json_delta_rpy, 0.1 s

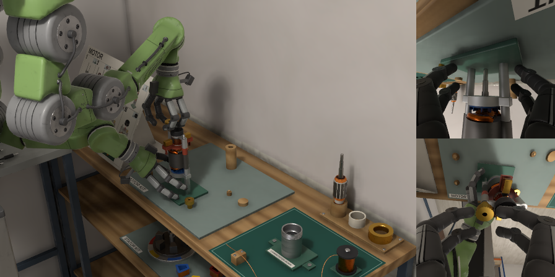R 420 -26 204, -15 -2 -99, 13 -99 0, 29, tips 18 -23 131, 18 22 131, -18 23 131, -18 -23 131. L 429 -51 42, 66 -36 -66, 48 88 0, 92, tips 19 54 146, 18 -54 146, -18 -54 147, -18 54 147. Base. Camera -329 -1300 927, 51 73 -46, 81 -59 -5

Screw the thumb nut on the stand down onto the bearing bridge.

{"right": {"position": {"x": 1.4, "y": -3.3, "z": 0.0}, "rotation": {"roll": -0.1, "pitch": 0.0, "yaw": 9.5}, "grip": 0.16}, "left": {"grip": 0.86}}
